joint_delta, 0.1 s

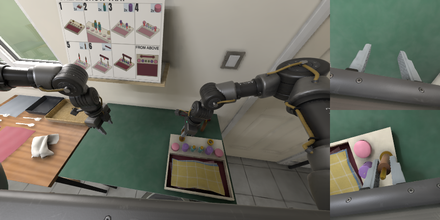R joints 95 21 -114 115 -53 -6 96, 449 -84 888, 2 25 -97, 99 -10 0, 21. L joints 109 48 -117 126 -72 2 69, 425 322 952, 0 0 -100, 99 -10 0, 55. Torso joints 748. Base. Head 3 49. Camera 128 4 1442, 66 3 -75, 5 -100 0

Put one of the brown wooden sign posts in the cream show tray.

R492499497495503494494479 B500500500
